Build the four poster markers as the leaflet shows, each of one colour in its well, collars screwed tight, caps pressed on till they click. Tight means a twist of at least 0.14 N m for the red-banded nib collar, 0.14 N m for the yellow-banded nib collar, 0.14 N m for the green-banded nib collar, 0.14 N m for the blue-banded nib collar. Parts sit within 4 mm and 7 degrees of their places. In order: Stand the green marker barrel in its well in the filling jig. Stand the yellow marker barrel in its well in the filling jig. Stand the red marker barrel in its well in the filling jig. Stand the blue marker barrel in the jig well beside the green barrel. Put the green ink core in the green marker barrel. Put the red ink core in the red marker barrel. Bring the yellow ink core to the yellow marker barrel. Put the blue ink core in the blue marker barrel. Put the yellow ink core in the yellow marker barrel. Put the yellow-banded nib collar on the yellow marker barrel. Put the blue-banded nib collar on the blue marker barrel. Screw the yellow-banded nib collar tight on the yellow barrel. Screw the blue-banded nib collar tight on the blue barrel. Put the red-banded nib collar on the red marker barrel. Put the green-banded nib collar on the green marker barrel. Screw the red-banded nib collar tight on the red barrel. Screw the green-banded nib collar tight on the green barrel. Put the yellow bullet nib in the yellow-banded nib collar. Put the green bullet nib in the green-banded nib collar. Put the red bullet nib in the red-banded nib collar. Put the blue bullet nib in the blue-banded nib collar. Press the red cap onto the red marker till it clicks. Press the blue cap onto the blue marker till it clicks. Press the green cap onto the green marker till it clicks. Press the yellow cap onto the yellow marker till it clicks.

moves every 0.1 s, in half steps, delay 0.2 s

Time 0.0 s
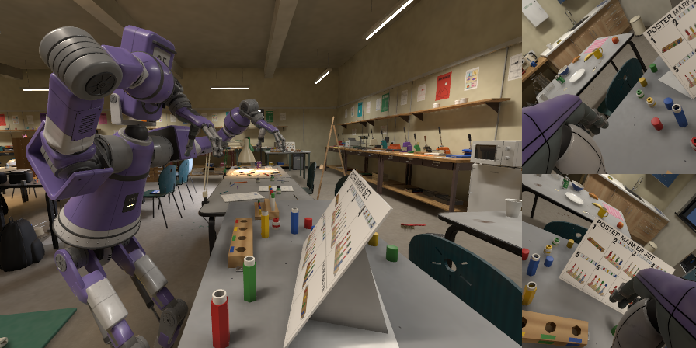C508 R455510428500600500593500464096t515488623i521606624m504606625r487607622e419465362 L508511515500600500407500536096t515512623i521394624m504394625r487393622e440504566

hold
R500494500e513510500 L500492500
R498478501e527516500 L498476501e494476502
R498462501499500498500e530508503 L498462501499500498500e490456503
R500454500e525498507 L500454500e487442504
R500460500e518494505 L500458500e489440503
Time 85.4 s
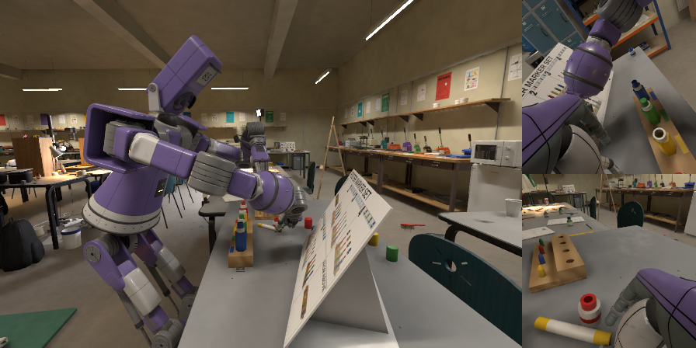C508 R517585465455582535561500579018t515524624i515568625m506545568r490542561e469520388 L495539469500600500476500597029t515484625i515422625m506457574r490460566e477525557

R500496500m500500505
R500484500
R500472500r500500501
R500468500
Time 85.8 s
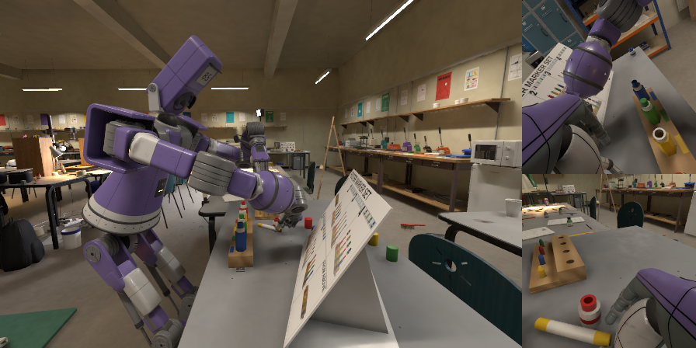C508 R517584465455582535561500579018t515524625i515570626m506543574r490541565e469520388 L495539469500600500476500597029t515484625i515422625m506457574r490460566e477525557

R502472500
R502482500
hold
hold
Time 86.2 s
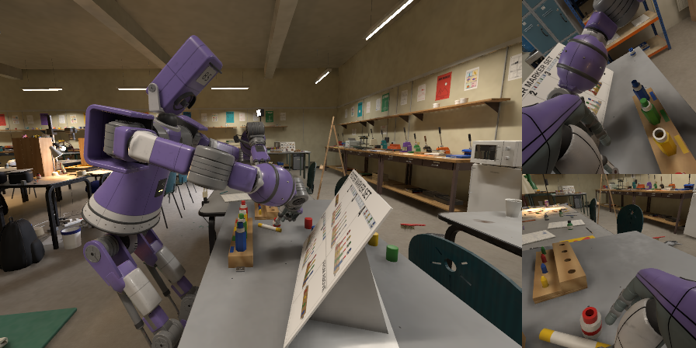C508 R517578465455582535561500579018t515524625i515570626m506544574r490540566e470516386 L495539469500600500476500597029t515484625i515422625m506457574r490460566e477525557

hold
R500510500
R498518498498498502500
R498526498
R500530498500498500500
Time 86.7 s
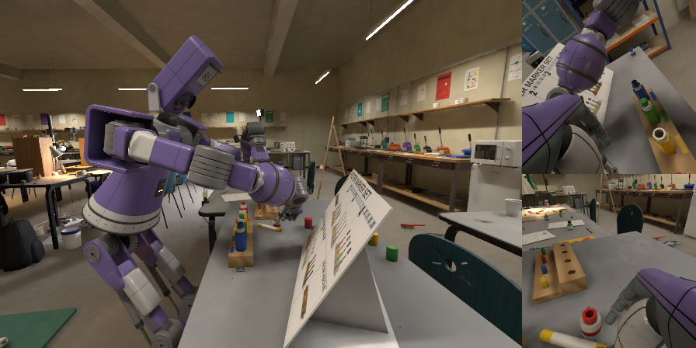C508 R517578465455582535561500579018t515524625i515570626m506544574r490541566e470516386 L495539469500600500476500597029t515484625i515422625m506457574r490460566e477525557

R500528498
R498522500
R500512500e503500506
hold
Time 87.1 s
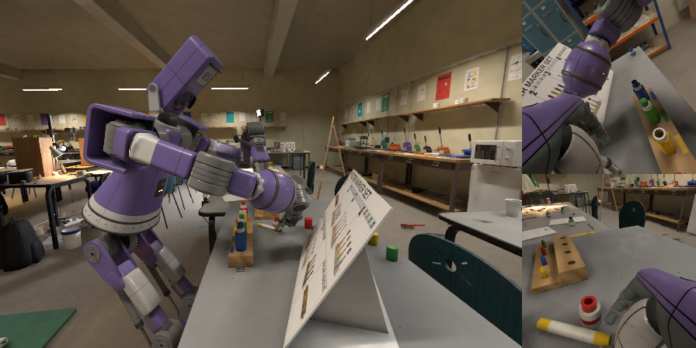C508 R517584465453582534560501580018t515524625i515570626m506544574r490541566e469520388 L495539469500600500476500597029t515484625i515422625m506457574r490460566e477525557

R500500500
hold
hold
R500500500
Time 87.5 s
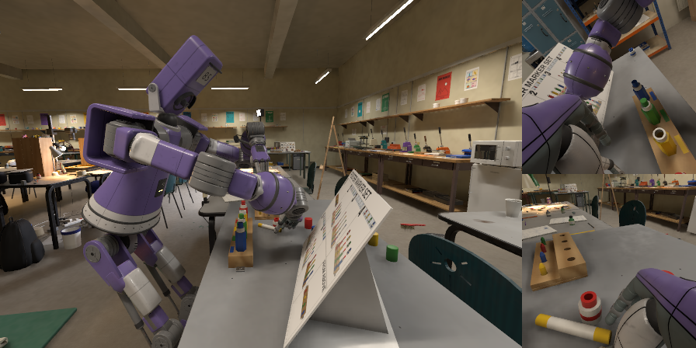C508 R516586465454582534560501580018t515524625i515570626m506544574r490541566e470520389 L495539469500600500476500597029t515484625i515422625m506457574r490460566e477525557

Rt500504500i500496500
Rt500506500i500494500
Rt500506500i500493500
Rt500505500i500493500
Rt500505500i501493500
Rt500505500i501493500
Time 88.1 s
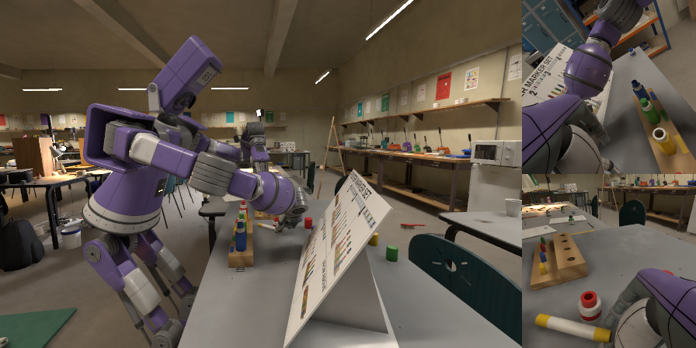C508 R516586465454582534560501580010t515529625i515565626m506544574r490541566e470520389 L495539469500600500476500597029t515484625i515422625m506457574r490460566e477525557

Rt500505500i501493500
Rt500504499i500495498
R498502500t500508497i501491496m500500497r500500497
Rt500509497i501490496
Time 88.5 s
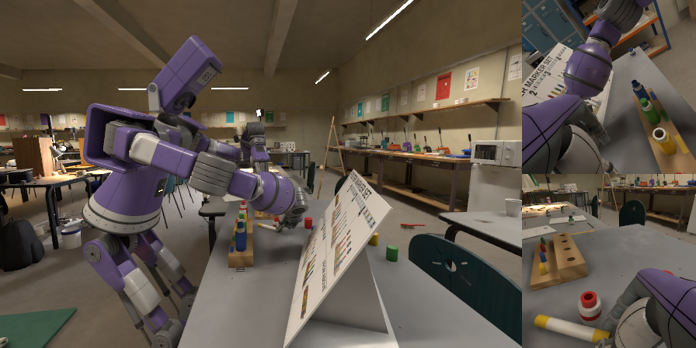C508 R517586465454582534560501580004t515533625i516559627m506544574r490541566e470520389 L495539469500600500476500597029t515484625i515422625m506457574r490460566e477525557

R500502500t501511497i502489497m500500497r500500497
Ri502490497m500500497r500500497
Rm500500497r500500497
Rm500500497r500500497
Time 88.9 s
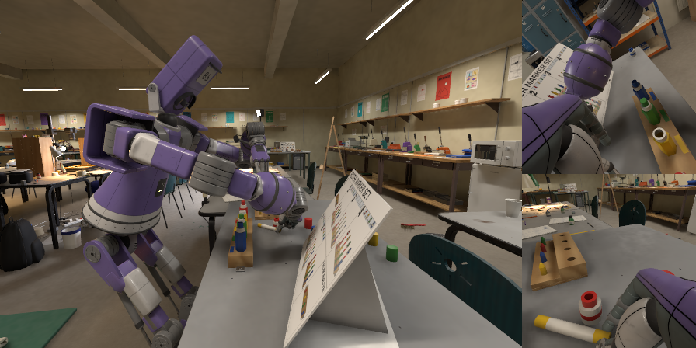C508 R516586465454582534560501580003t515533625i516557626m506544571r490541563e470520389 L495539469500600500476500597029t515484625i515422625m506457574r490460566e477525557

hold
Rm500500497r500501497
hold
Rm500500497r500501498
hold
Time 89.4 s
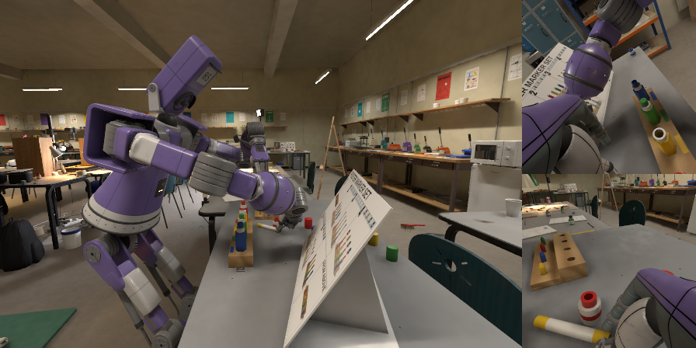C508 R516586465454582534560501580003t515533625i516557626m506544567r490541559e470520389 L495539469500600500476500597029t515484625i515422625m506457574r490460566e477525557

Rm500501498r500501499
hold
R500500500
R500498500
hold
R500496500
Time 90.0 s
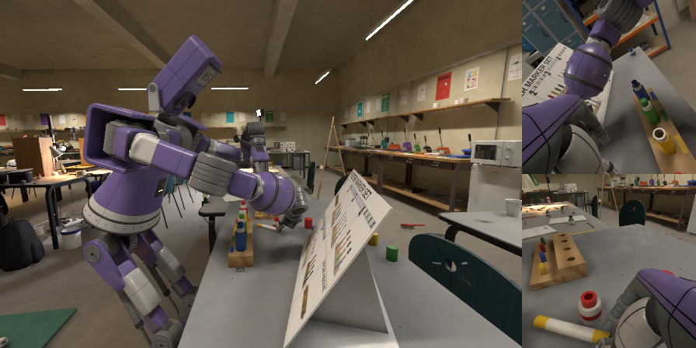C508 R516586465454582534560501580003t515533625i516557626m506545563r490543556e470520389 L495539469500600500476500597029t515484625i515422625m506457574r490460566e477525557

R500494500
hold
Rt500507498i500496499
Rt499503499i500495499m500500501r500500501
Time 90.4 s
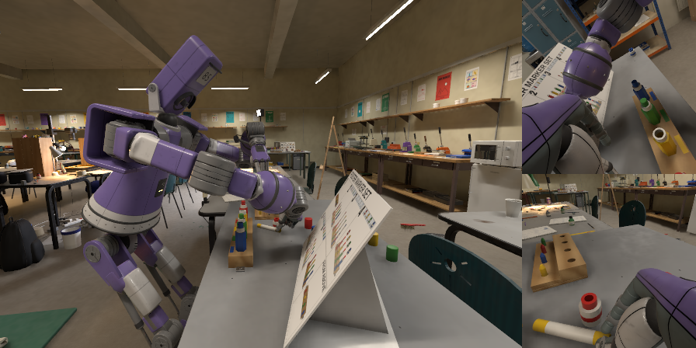C508 R516585465454582534560501580000t516536624i517554625m506545563r490543556e470520389 L495539469500600500476500597029t515484625i515422625m506457574r490460566e477525557

Rt499503499
R500500500
Rt500505499i501495498m500499501r500500501
hold
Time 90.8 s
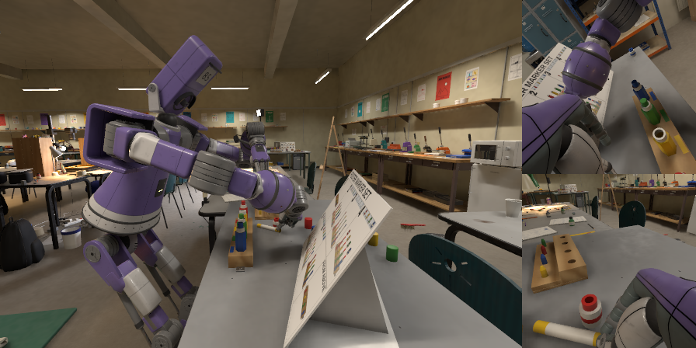C508 R516584465454582534560500580000t516538624i517552625m506545564r490543557e470520389 L495539469500600500476500597029t515484625i515422625m506457574r490460566e477525557

hold
R500500500
hold
Ri501495498
hold
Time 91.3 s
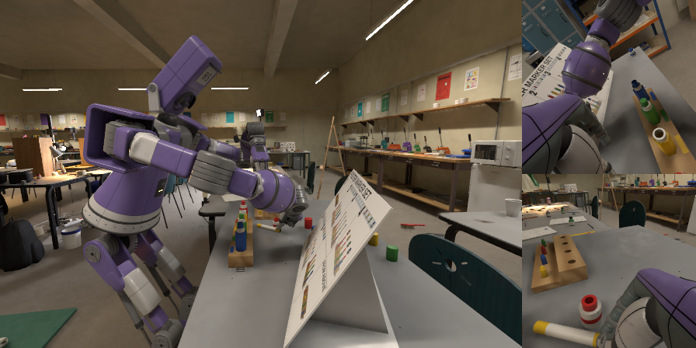C508 R516584465454582534560501580000t516539624i517551625m506544565r490543558e470519388 L495539469500600500476500597029t515484625i515422625m506457574r490460566e477525557

Ri500496499m500500501r500499501
R500502500t499501500i499500500m500500502r500498504
R500506500t499498501i499504501m500500502r500499505
Rt499493500i499509500m500498504r500499505
Rt499490500i499511500m500498504
Rt498483500i498517500m500499504r500499502
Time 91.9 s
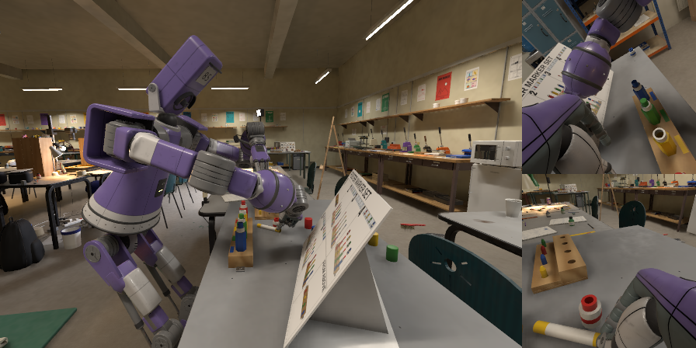C508 R517584465454582534560501580000t516539624i517553625m506544567r490541561e470520389 L495539469500600500476500597029t515484625i515422625m506457574r490460566e477525557

Rt498484500i499511501r500500502
Rt499492500m500500502
Rt501500500m500501502
Rt501504500
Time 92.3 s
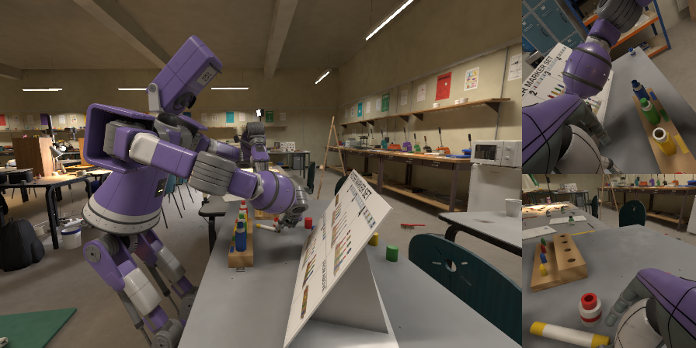C508 R516585465454582534560501580018t515523624i515569625m507542572r490540565e470520389 L495539469500600500476500597029t515484625i515422625m506457574r490460566e477525557

hold
R500490500m500501501
R500476500
R500470500
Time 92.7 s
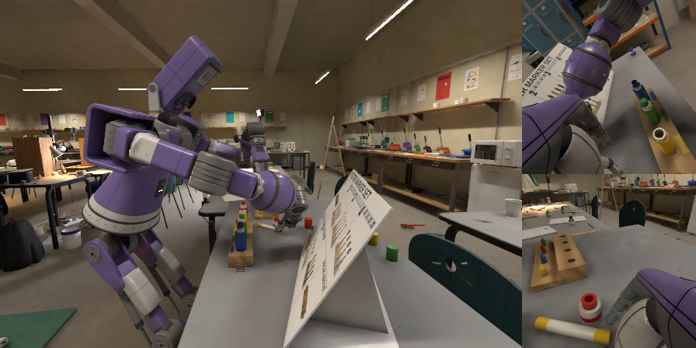C508 R516585465454582534560501580018t515523624i515570626m507543573r490540566e470520389 L495539469500600500476500597029t515484625i515422625m506457574r490460566e477525557

R500470500
R500478500500500498500
R500490500
hold
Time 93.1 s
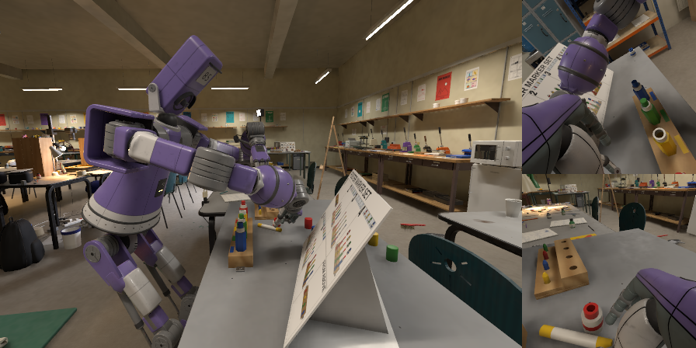C508 R516579465454582534560501580018t515524624i515570626m507544574r490540566e470517387 L495539469500600500476500597029t515484625i515422625m506457574r490460566e477525557

hold
R500502500
R500508500500496502500
R502518502
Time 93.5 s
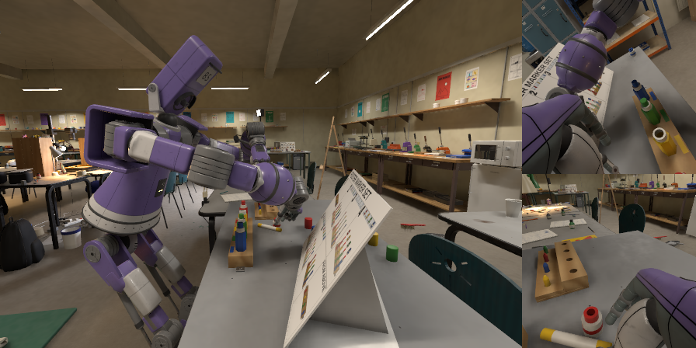C508 R517578465454582534560500580018t515524624i515570626m507544574r490540566e470516386 L495539469500600500476500597029t515484625i515422625m506457574r490460566e477525557

R503526504500496500500
R500528502502494500500
R500526502
R500522500
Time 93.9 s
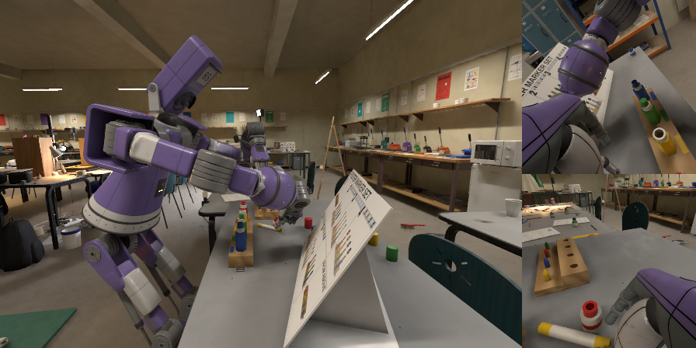C508 R517582465453582533557500582018t515524624i515570626m507544574r490540566e470519389 L495539469500600500476500597029t515484625i515422625m506457574r490460566e477525557

R500512500
hold
hold
hold
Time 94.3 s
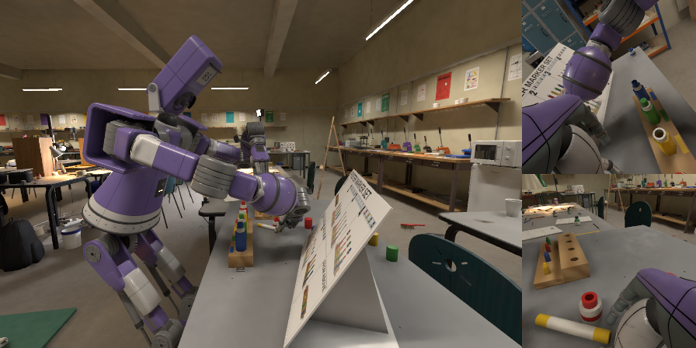C508 R517586465452582533556500583018t515524624i515570626m507544574r490540566e470522391 L495539469500600500476500597029t515484625i515422625m506457574r490460566e477525557

hold
R500502500
Rt500504500i500493499
hold
Ri500494500
Rt499503500i500496500
Rt500503500i501496500
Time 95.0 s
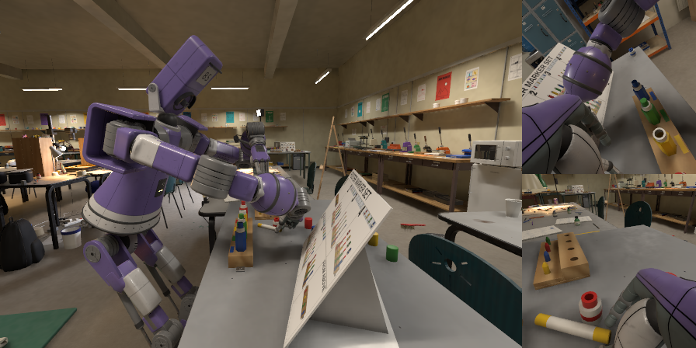C508 R517586465452582533556500583013t515527624i515565625m507544574r490540566e470522391 L495539469500600500476500597029t515484625i515422625m506457574r490460566e477525557

Rt500504500i501495500
Rt500504500i500496500
Rt500504500i500495500
Rt499500500i500499500
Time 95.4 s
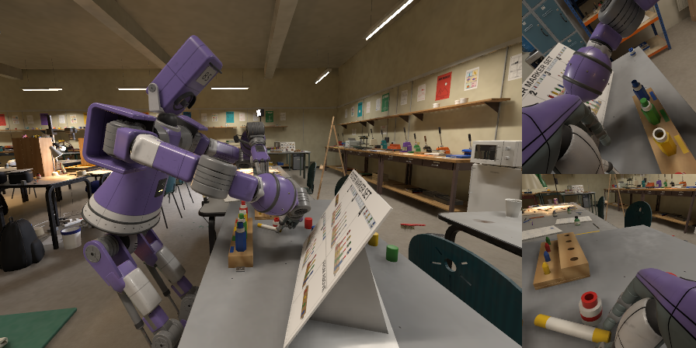C508 R517586465452582533556500583007t515530624i516560625m507544574r490540566e470522391 L495539469500600500476500597029t515484625i515422625m506457574r490460566e477525557

R498500500t500504499i501495498m500500499r500500499
Rt501508498i502491497m500500497r500500497
Ri501492497
Rt501509498m500500497r500500497
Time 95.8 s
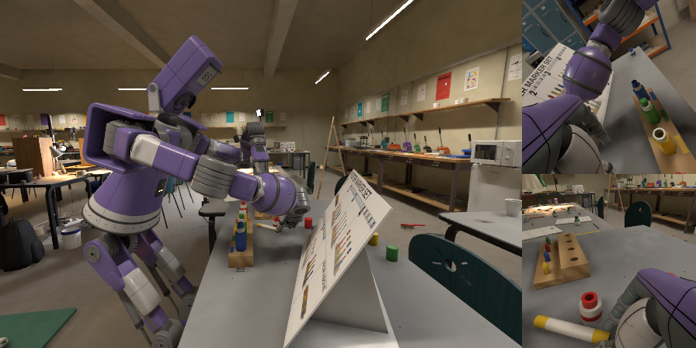C508 R517586465452582533556500583005t515531624i516558626m507544574r490540566e470522391 L495539469500600500476500597029t515484625i515422625m506457574r490460566e477525557

Rm500500497r500500497
R500502500t501509497m500500497
Ri501492498m500500497r500500497
hold
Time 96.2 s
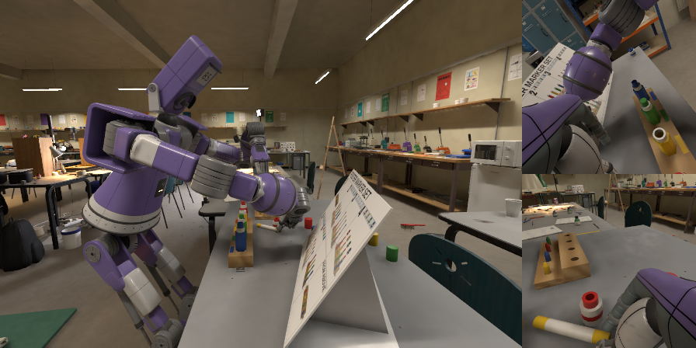C508 R517586465452582533556500583003t515532624i516557625m507544570r490541562e470522391 L495539469500600500476500597029t515484625i515422625m506457574r490460566e477525557

Rm500500497r500501497
hold
Rm500500497r500501498
hold
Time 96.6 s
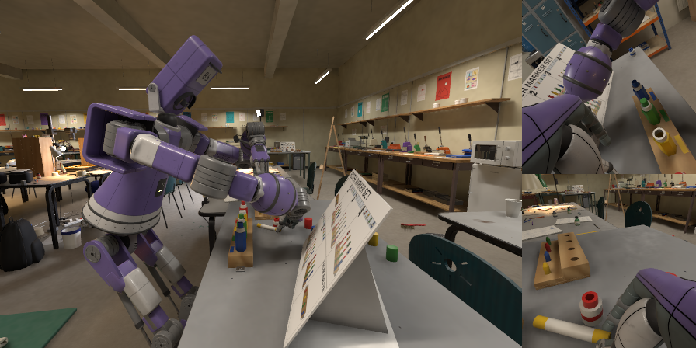C508 R517586465452582533556500583003t515533624i516557626m507544566r490541558e470522391 L495539469500600500476500597029t515484625i515422625m506457574r490460566e477525557

Rm500501498r500501499
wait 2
R500500500
R500498500
R498496500
hold
R500496500
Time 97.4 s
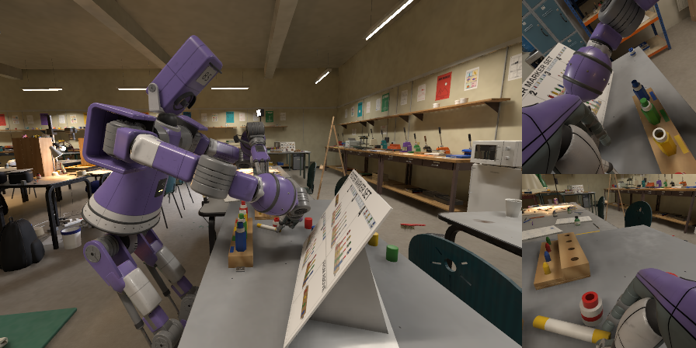C508 R517586465452582533556500583004t515533624i516557626m507545563r490543556e470522391 L495539469500600500476500597029t515484625i515422625m506457574r490460566e477525557

hold
hold
hold
R500488502
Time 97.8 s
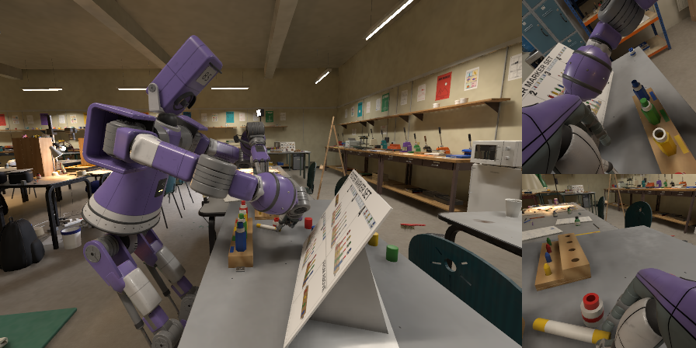C508 R516585465452582533556500583004t515533624i516557626m507545563r490543556e470522390 L495539469500600500476500597029t515484625i515422625m506457574r490460566e477525557

R500472502t500507498
R500458500
R500450498
R500440500i501493497
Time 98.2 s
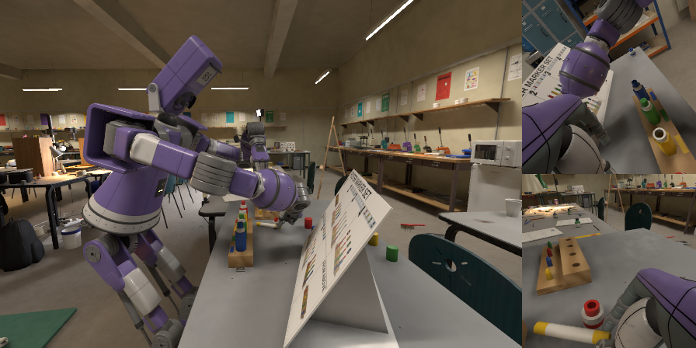C508 R516581466452582533556500583004t515533624i516557626m507545563r490543556e470520390 L495539469500600500476500597029t515484625i515422625m506457574r490460566e477525557

R500434500m500499501r500500501e504456487
R500432500
R500432500
R500440500
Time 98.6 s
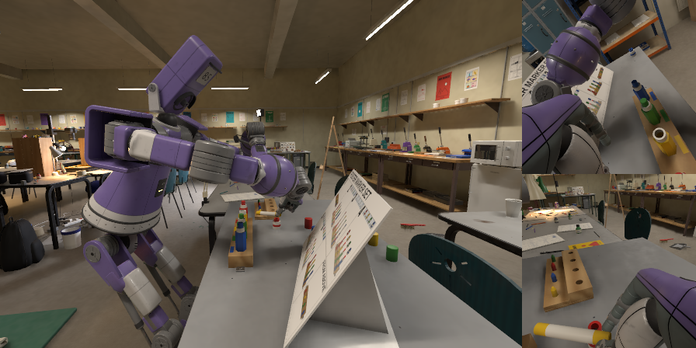C508 R517568465453582533557500582004t514532624i516557625m507545564r490543557e470513386 L495539469500600500476500597029t515484625i515422625m506457574r490460566e477525557

R500446500
R500454500
R500466500t502507498i501493498e502474498
R500482500e502482500
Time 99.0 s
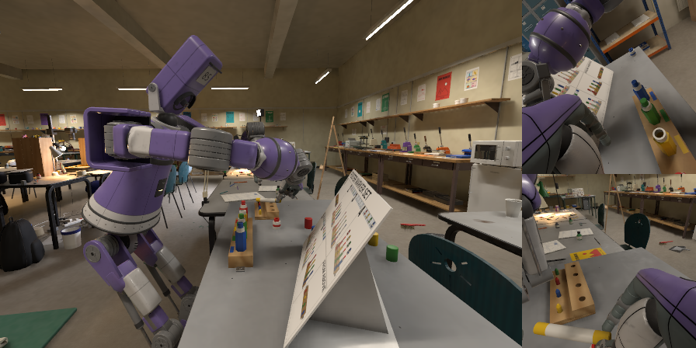C508 R516555465453582533556500583003t514532624i516557625m507544564r490543557e470505384 L495539469500600500476500597029t515484625i515422625m506457574r490460566e477524557

Re500494500
hold
hold
hold
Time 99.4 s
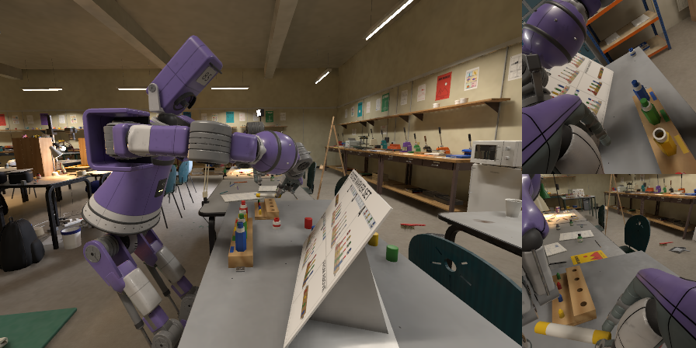C508 R516551465452582533556500583003t515533624i516557625m507544564r490543557e470502383 L495539469500600500476500597029t515484625i515422625m506457574r490460566e477525557

hold
L526496512
R498498500500498500500 L553490526
R489492496507490495500 L569470548502496500500
R478484491514482488500 L575450561502492500500
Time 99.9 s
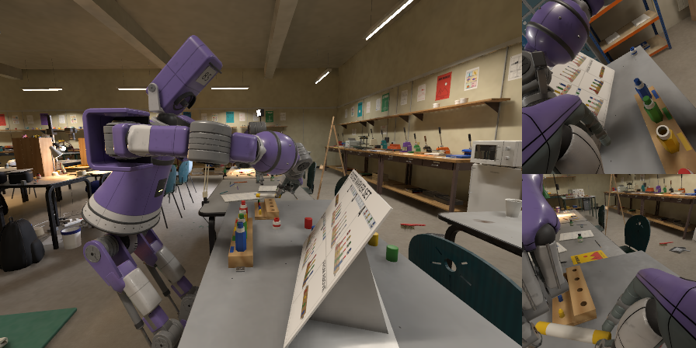C508 R516552465452582533556500583003t515533624i516557625m507544564r490543557e470502383 L499538471500600500476500597029t515484625i515422625m506457574r490460566e477524558

R467476487521472482500 L587442551500492498500
R463470486526462475500 L601448534
R465470483528458471500 L614470514500504500500
R465470485527460469500 L619498495500514500500
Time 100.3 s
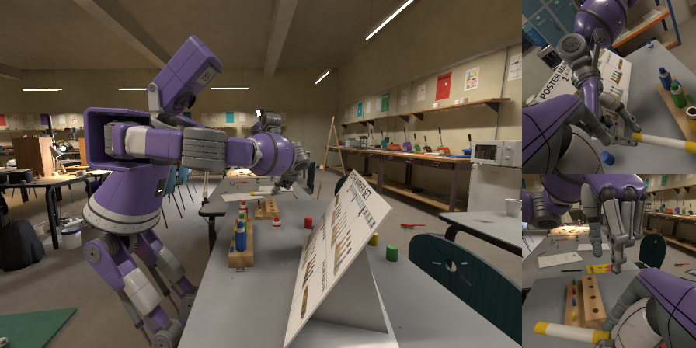C508 R511548464456583535541484590003t515533624i516557625m507544564r490543557e468505380 L517528482500600500472500596029t515484625i515422625m506457574r490460566e478519559

R465472485525462468500e487514484 L607532472502514498500
R465472485522462464500 L590558457502510498500
R463472486522462462500 L564582447502502498500
R461474486520464460500 L540592445502494498500
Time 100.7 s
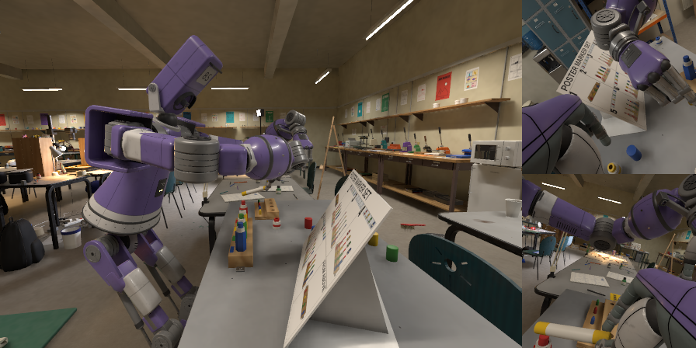C508 R504541460466585539506460592003t515533624i516557625m507544564r490543557e465510375 L541530479499600500480500598029t515484625i515422625m506457574r490460566e486515546

R461474486517466457500 L527580457502492498500
R461476486515470455500e482500477 L522554476
R461478486515472455500e477494471 L513528490499498496500
R463480486515474453500 L503510495500498498500
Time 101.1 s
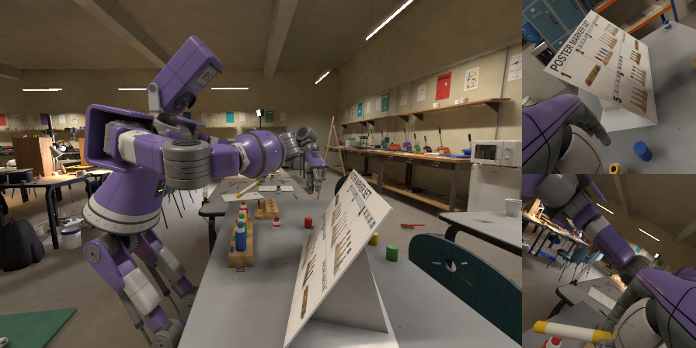C508 R496535458483588545468452582003t515533624i516557625m507544564r490543557e461512371 L549547470499600500477499597029t515484625i515422625m506457574r490460566e489519534

R461480486514476451500
R461484486512478449500
R463486486510482448500
R463490486510484448500e455498463
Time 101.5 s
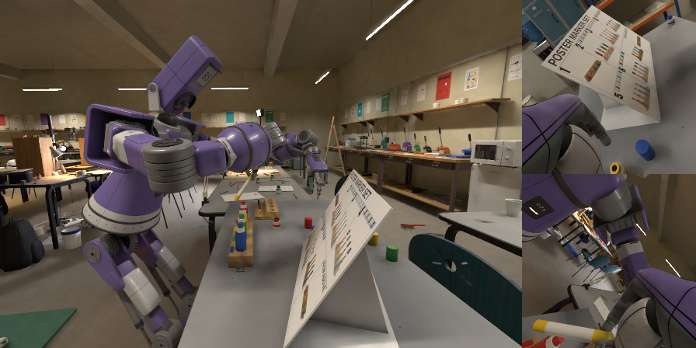C508 R489531455507585553438462568003t515533624i516557625m507544564r490543557e455512364 L551549469500600500476500597029t515484625i515422625m506457574r490460566e490521532

R466498487510488448500e451498461
R472508488508492452500e450506466
R478522491506494463500e457514475
R489528496504496477500e469512483
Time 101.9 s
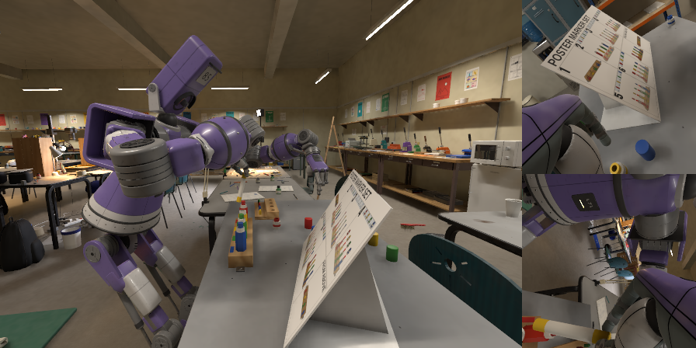C508 R482529452533573561420486559003t515533624i516557625m507544564r490543557e445512356 L551549469500600500476500597029t515484625i515422625m506457574r490460566e490521532

R496520499502498489500e485508492
hold
hold
hold
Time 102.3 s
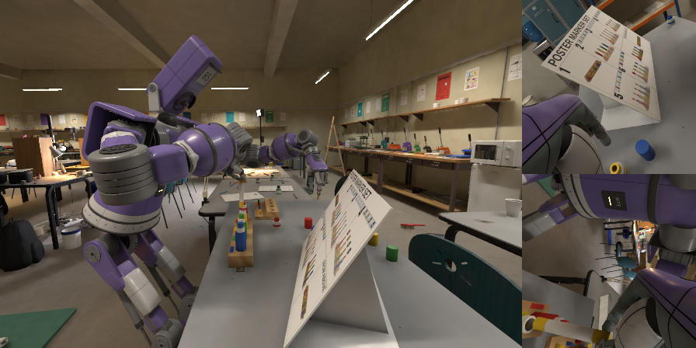C508 R480533452542565563418498557003t515533624i516557625m507544564r490543557e439514352 L551549469500600500476500597029t515484625i515422625m506457574r490460566e490521532

R500504500502500500500
R500510500504500497500
R500512498505500495500
R498514498505500495500
R498516500
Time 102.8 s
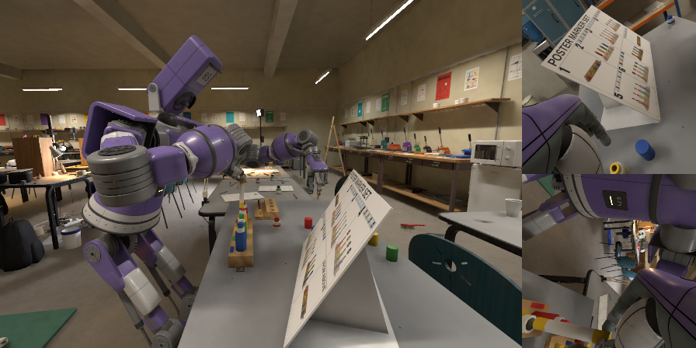C508 R480534452543564564418498557003t515533624i516557625m507544564r490543557e438515352 L551549469500600500476500597029t515484625i515422625m506457574r490460566e490521532

R500516500
R502512500
R500510500
hold
